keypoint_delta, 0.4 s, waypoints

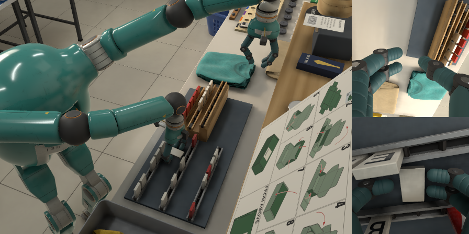R -3 954 788, -1 100 0, 49 1 87, 40, tips 0 -29 129, 12 28 130, -12 28 130. L 256 642 905, 2 100 1, -97 2 24, 21, tips 0 20 145, 12 -18 146, -12 -19 146. Camera 963, 0 70 71, 100 0 0

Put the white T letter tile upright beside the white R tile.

R500501500506500510494500490t500506500i500494500m500494500 L500500500505500499496500501t500499499i500500500m500501500
